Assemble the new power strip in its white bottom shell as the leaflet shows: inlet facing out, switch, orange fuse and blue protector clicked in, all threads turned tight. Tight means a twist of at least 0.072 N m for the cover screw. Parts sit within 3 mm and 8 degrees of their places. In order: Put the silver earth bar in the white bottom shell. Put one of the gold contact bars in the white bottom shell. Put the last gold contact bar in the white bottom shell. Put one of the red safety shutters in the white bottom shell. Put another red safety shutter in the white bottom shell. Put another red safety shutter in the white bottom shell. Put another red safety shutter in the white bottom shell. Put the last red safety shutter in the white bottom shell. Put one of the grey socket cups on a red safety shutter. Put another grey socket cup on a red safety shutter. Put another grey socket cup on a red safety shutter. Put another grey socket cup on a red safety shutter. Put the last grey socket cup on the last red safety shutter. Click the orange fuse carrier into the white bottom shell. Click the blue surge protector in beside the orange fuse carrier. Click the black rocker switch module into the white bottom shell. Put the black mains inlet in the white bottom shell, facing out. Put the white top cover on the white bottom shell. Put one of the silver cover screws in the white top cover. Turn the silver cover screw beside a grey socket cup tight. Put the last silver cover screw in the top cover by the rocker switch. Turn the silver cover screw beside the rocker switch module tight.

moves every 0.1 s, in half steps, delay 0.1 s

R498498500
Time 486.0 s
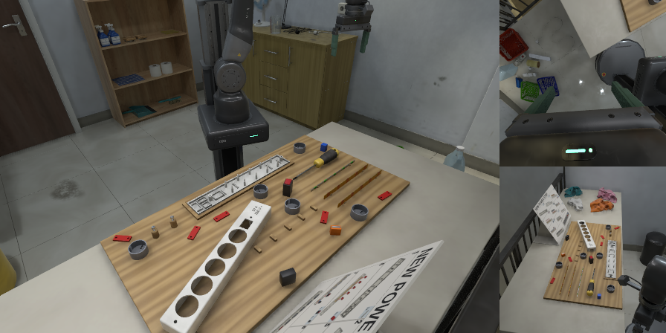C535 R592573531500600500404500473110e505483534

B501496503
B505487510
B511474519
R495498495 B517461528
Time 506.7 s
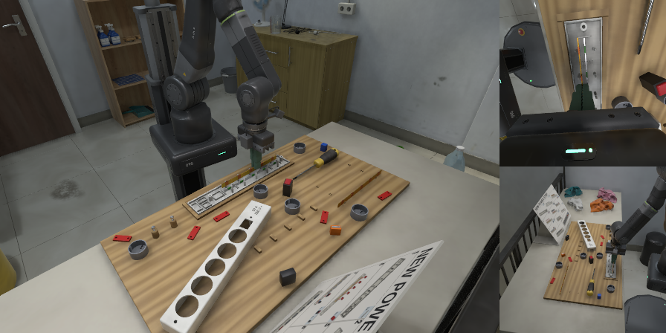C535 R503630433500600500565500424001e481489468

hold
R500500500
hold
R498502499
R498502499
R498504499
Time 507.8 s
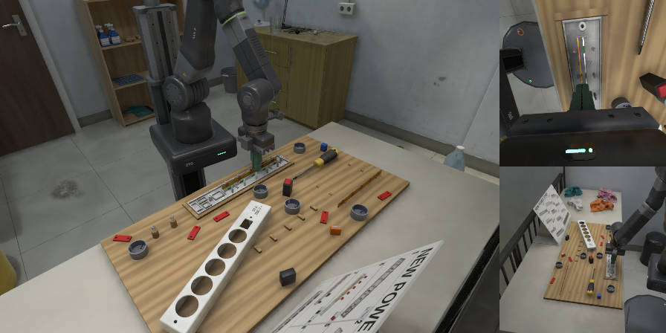C535 R503631432500600500565500424001e482489468

R499510502
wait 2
R499506502
R499502502
R499500502500498500500
R499500502500496500500
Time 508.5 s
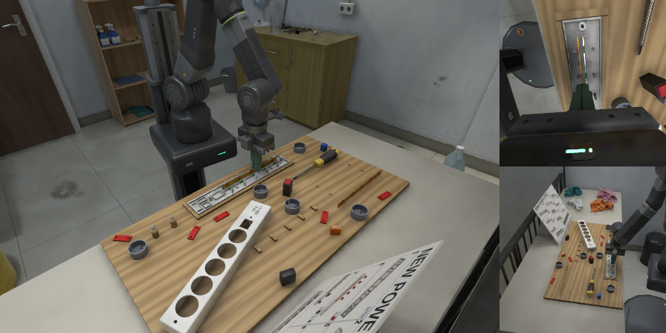C535 R503631432500600500565500424001e482489468

hold
hold
R497502501500504500500
R497502501501506498500
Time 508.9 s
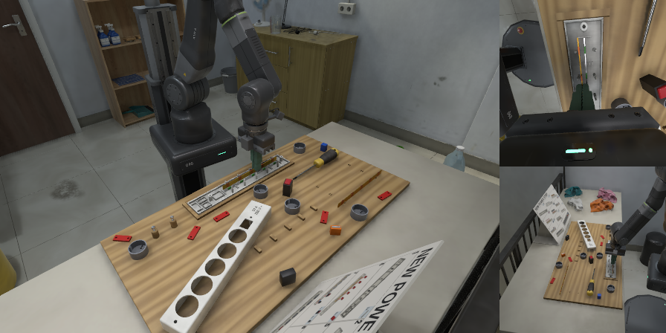C535 R503631433500600499565500424001e482489468

R497500501501504498500
R500500500
R500504500500500500500
R500506500500498500500
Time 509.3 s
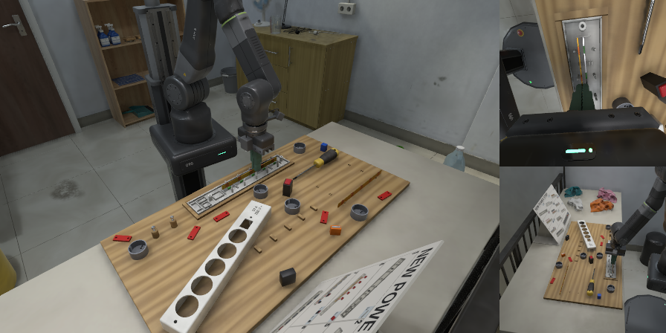C535 R503631433500600500564500423001e482490468

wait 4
R497498501500500500510
R497498501500500500508
hold
R500500500
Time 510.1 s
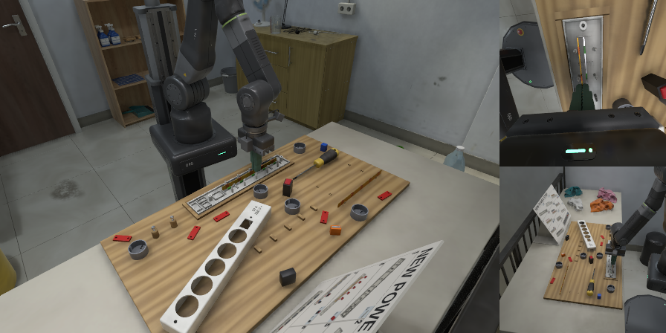C535 R503632433500600500565500424003e483490467

hold
hold
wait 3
R499482502
R503466499
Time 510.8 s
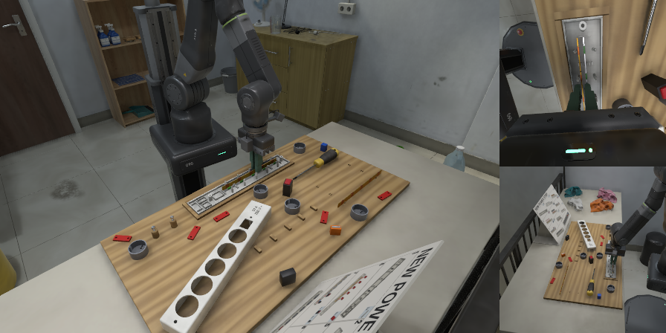C535 R503632433500600500565500424008e482489468

R527462494
R557468486500500500506
R584480479
R599490474
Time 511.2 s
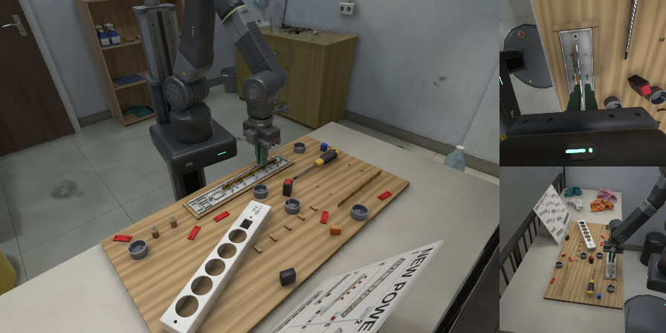C535 R509625431500600500565500424008e480488470

R607498471
R609500472
R608500474
R606498473
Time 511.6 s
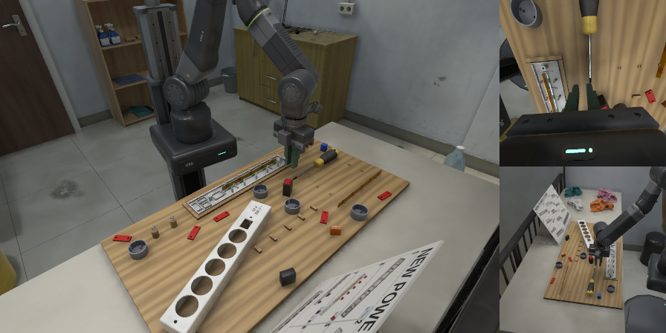C535 R532624425500600500565500424014e491494467

R606498473
R606500473
R606500473
R606500473
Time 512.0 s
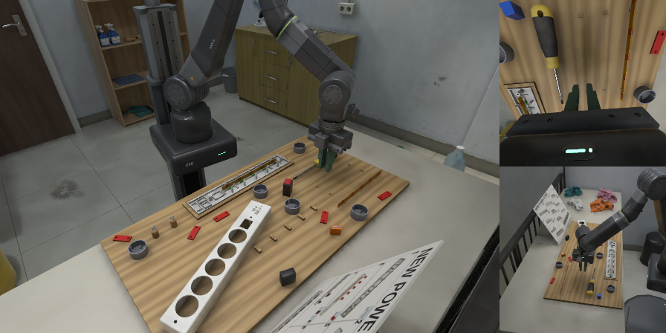C535 R555624419500600500565500424014e504502464

R602506473
R589514476
R558522484
R525524494
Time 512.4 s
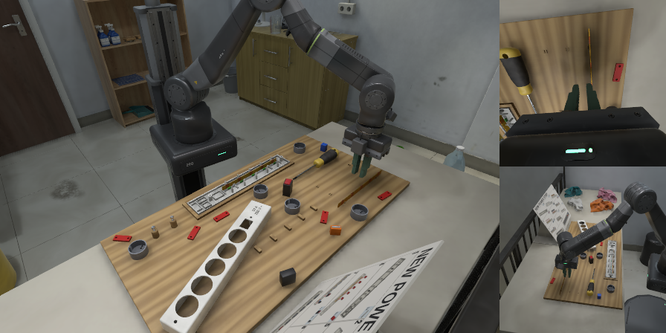C535 R579626413500600500565500424014e519517459

R505516498
hold
hold
hold
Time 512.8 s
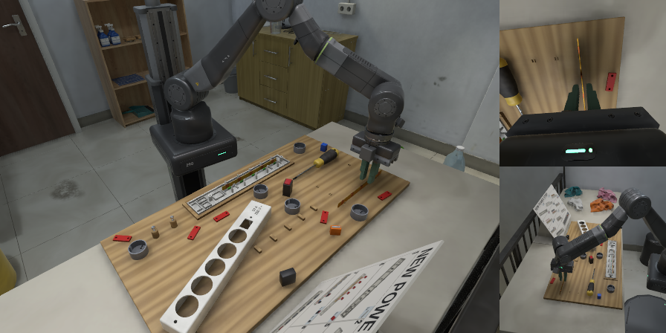C535 R581629412500600500565500424014e520518459

R497498501
hold
R497498503
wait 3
R497506501
R499512502
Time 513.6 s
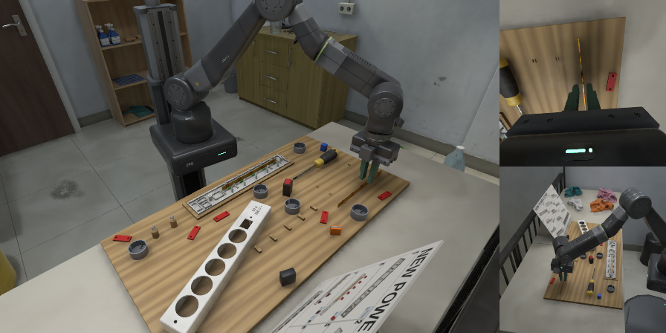C535 R581630413500600500565500424014e520518459

R499514502
R497512501
hold
R498500499
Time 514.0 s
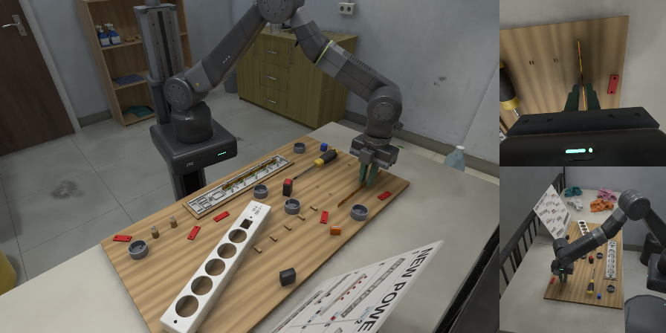C535 R581633413500600500565500424014e521520458

R498498499500500500487
R497498501
hold
hold
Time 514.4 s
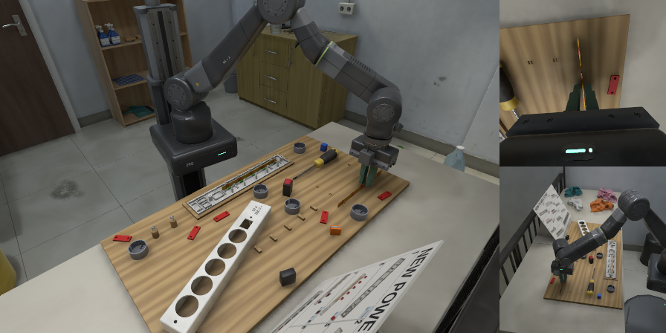C535 R581633413500600500565500424001e521520458

hold
hold
R497482501
R495464502
R483436503
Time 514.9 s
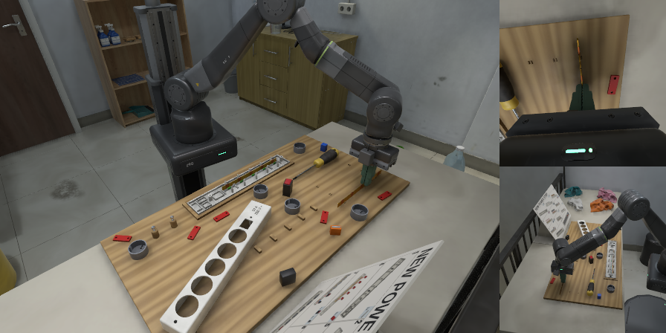C535 R581632413500600500565500424001e521519459

R466420507
R435426513
R408450520
R391474523
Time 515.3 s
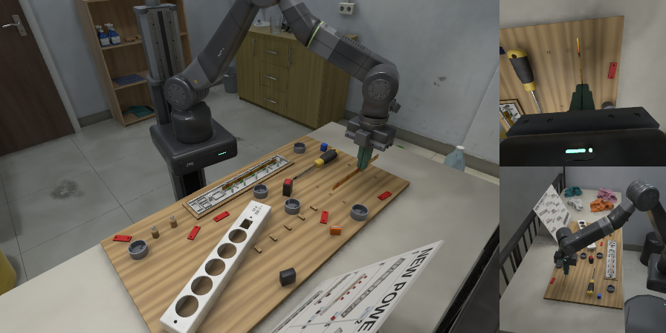C535 R571616415500600500565500424001e508505463

R386490524
R386498525
R386498525
R386498525
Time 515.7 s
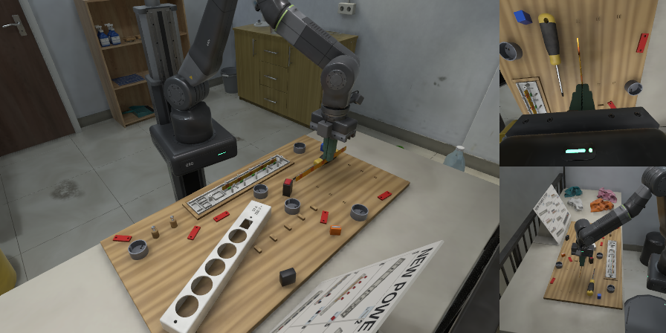C535 R550615419501600500565499424001e496497466

R386498525
R386498525
R386502524
R391514523
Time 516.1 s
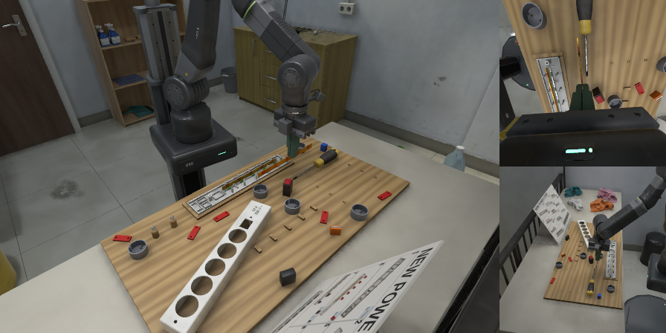C535 R523615425501600500565499424001e478487472

R405528521
R439538514
R473540506
R493538501
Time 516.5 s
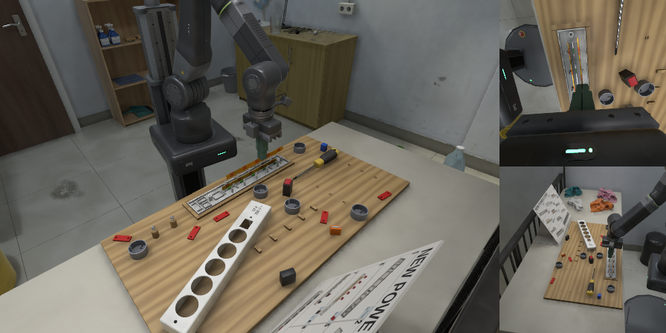C535 R506621429501600500564500424001e476487471

R497534501
R500530500
R500526500
R499514502
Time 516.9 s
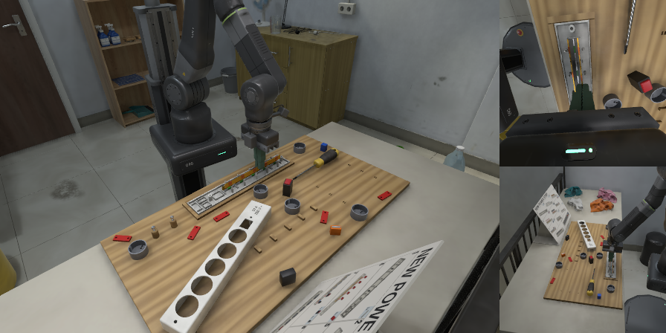C535 R506628429500600500565500424001e481489468

R499504502
hold
hold
hold
hold
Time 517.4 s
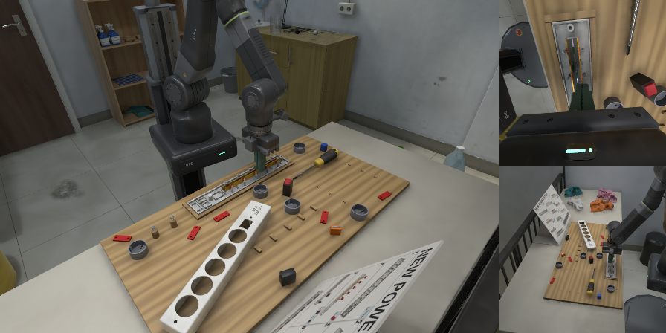C535 R506630429500600500565500424001e482490466

hold
hold
R500500500
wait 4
R497500501
R497502501
hold
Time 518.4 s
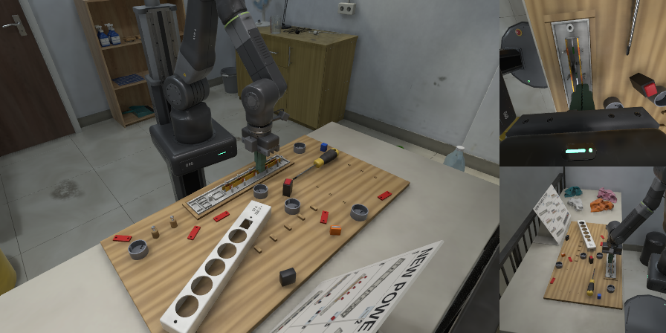C535 R506630429500600500565500424001e482490466

R500502500
R500504500
R499504502
R497504501
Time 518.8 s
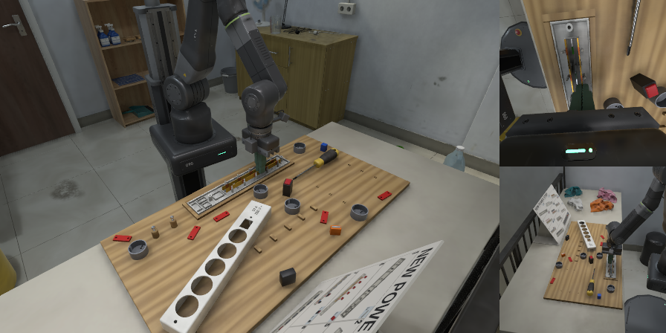C535 R506631429500600500565500424001e483491466

R497504501
R497508501
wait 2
R497504501
R497500501
R497500501500498500500
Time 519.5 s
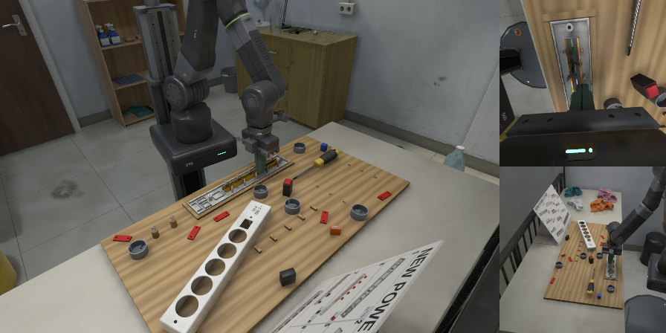C535 R506631429500600500565500424001e483491466

R497500501500496500500
hold
hold
R500500500500504500500
R500500500500506500500
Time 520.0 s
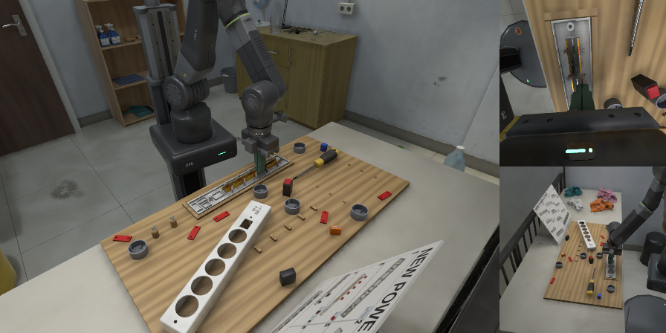C535 R506631429500600500566500425001e483491466

hold
hold
R500502500
R500506500500498500500
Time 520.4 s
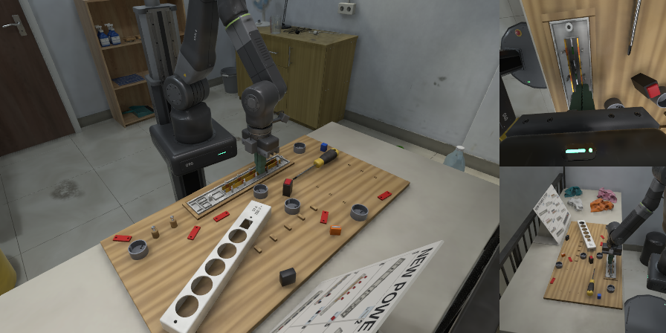C535 R506631429500600500564500423001e484491465

hold
hold
hold
R497498501500500500510
R497498501500500500508
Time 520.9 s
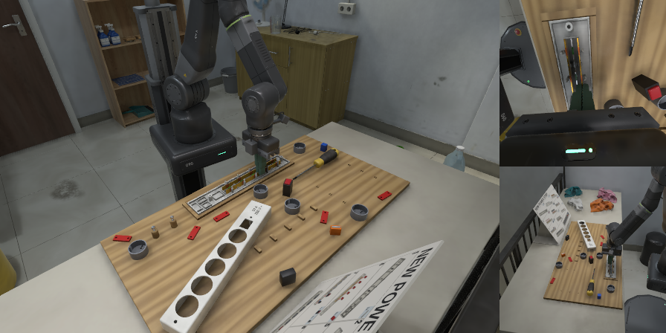C535 R506632429500600500565500424001e484491465

hold
hold
hold
hold
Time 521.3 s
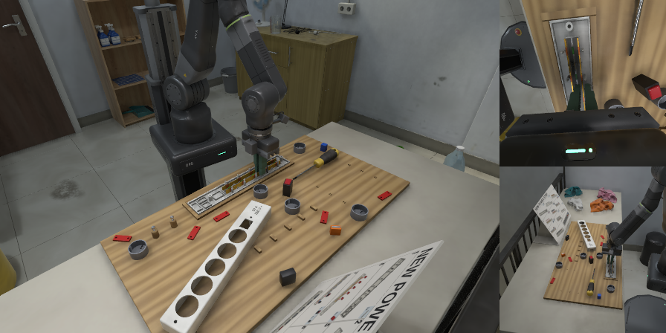C535 R506632429500600500565500424008e484491465

hold
hold
hold
R500484500
R503468499500502500500
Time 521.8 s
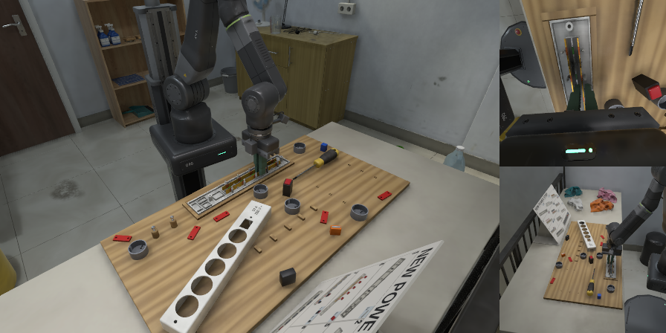C535 R506631429500600500565500424008e483491466

R520462494498516499500
R546466486498532499540
R575478474500540500540
R595488468500542500540
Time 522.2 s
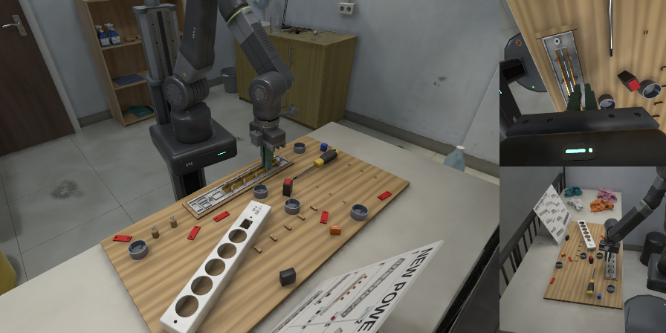C535 R515624426500600499548499412008e483490468

R603496465500550500540
R603500465501558498540
R603500465501564498525
R603500465500568500500
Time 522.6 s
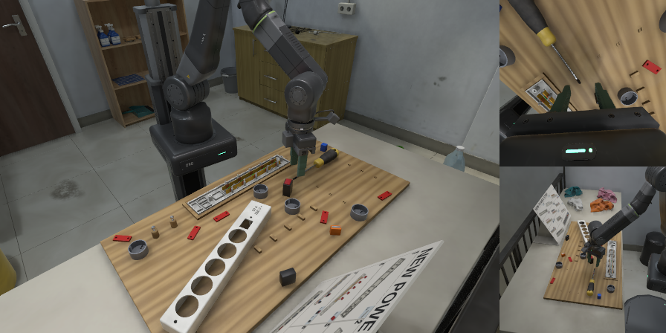C535 R538624418500600500509500400048e495497463

R603498465498570499500
R602498467499570497500
R602498467499568497500
R601500464500566500500
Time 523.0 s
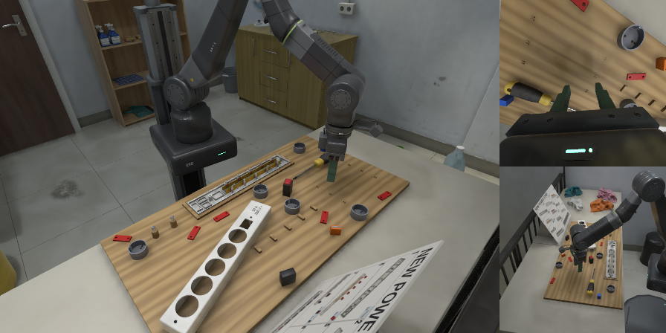C535 R558624411500600500464500407048e505504460

R603500465500558500500
R601502466499552497500
R595508470499548497500
R580516472499544497500
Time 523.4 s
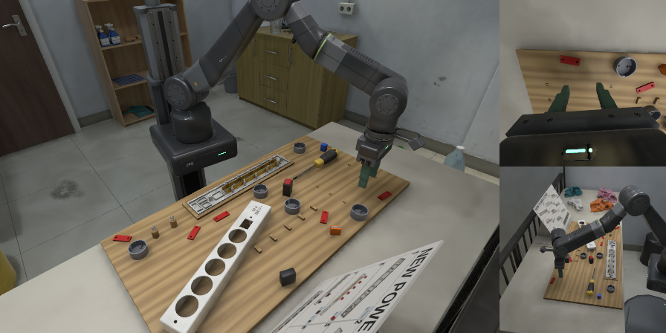C535 R583625403499600500426499433052e520521454

R552522482498532499500
R521524492500520500500
R503514499
R498504499499502497500
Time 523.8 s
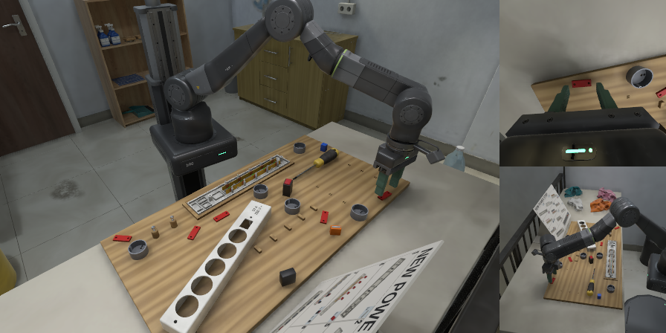C535 R590629401499600500416499446052e526529452

hold
hold
R499510502500500500500
R501520503
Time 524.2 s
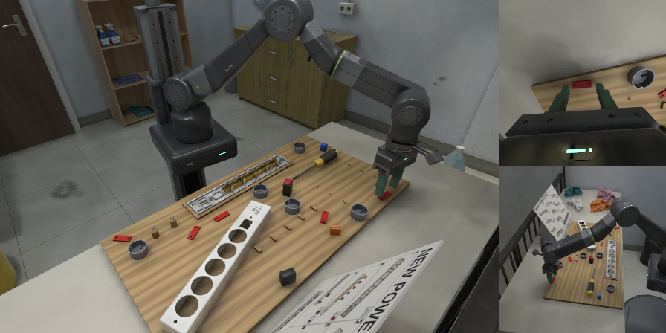C535 R590631401500600500415500447052e526529452

R501524503
R499518502
R497510501
hold
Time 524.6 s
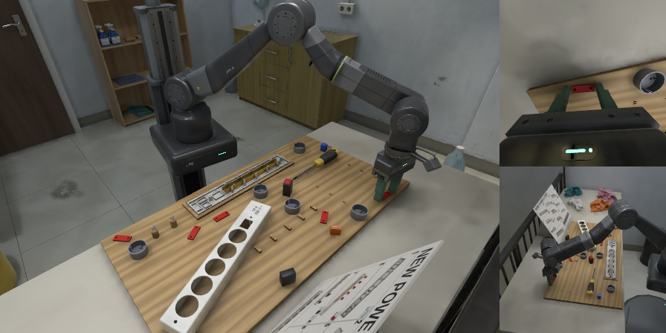C535 R591635401499600500415499447052e527531452

hold
R498498499500500500460
R498498499500500500460
R497498501500500500460
hold
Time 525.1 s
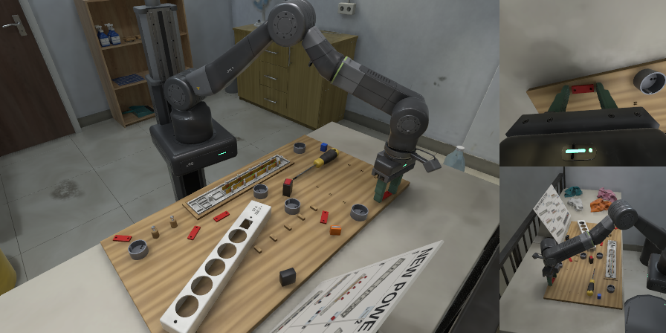C535 R591635401500600500415500447041e527532452

R497498501500500500490
R498498499500500500490
R498498499500500500490
hold
hold
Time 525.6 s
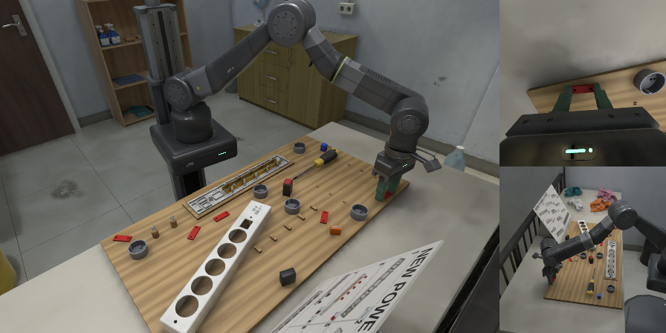C535 R591635401499600500415499447041e527532452

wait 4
R497498503
hold
R497498501
hold
hold
R497482501500504500500
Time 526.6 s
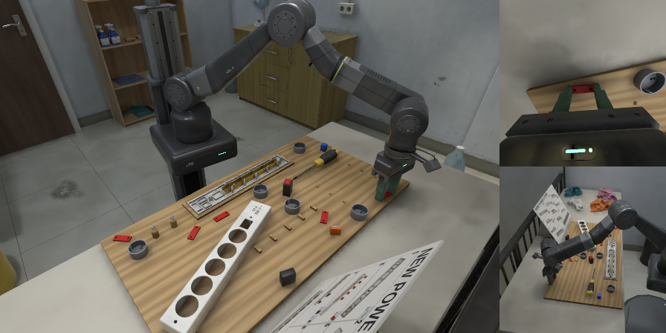C535 R591635401499600500415499447041e527532452

R492464503500508500500
R474446515499522497500
R448440529500538500500
R423452544500548500500
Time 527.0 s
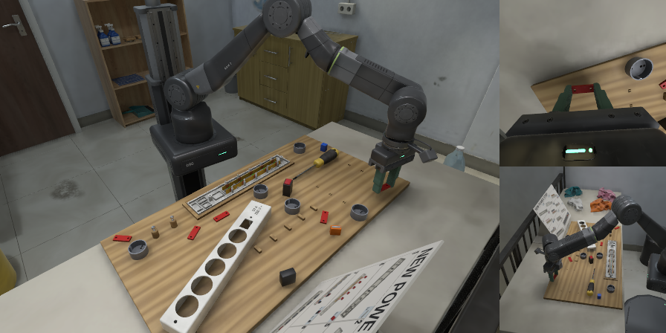C535 R587627403500600500410500457041e524526453

R406476554500550500500
R398490557500554500500
R395496558502558501500
R395498558502560501500
